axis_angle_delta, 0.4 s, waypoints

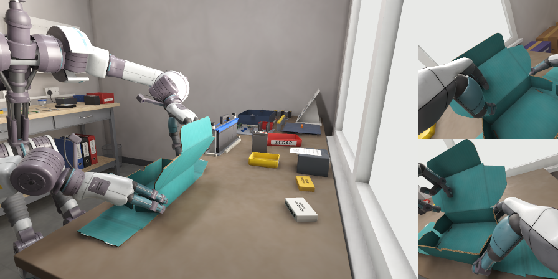R 686 7 34, -15 75 -64, 99 16 -4, 119, tips 25 -18 148, 30 137 147, 6 137 149. L 721 174 133, 20 -17 -97, -97 13 -22, 26, tips 21 -25 153, 22 -88 154, 8 -55 93. Base. Camera 1187 -389 364, -53 81 -26, 83 55 0

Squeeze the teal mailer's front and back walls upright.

right position: -0.1 0.0 -0.3; rotation: -0.31 -0.57 0.76 1.1; thumb: -0.7 1.0 0.2; index: 0.0 -1.2 0.4; middle: 0.0 -0.6 0.1
left position: -6.6 2.8 -2.0; rotation: -0.31 0.71 0.63 8.8; gripper: 3.3; thumb: 0.0 0.2 0.0; index: -0.2 -1.0 0.1; middle: 0.0 0.0 0.1
base: 0.0 0.0 0.0
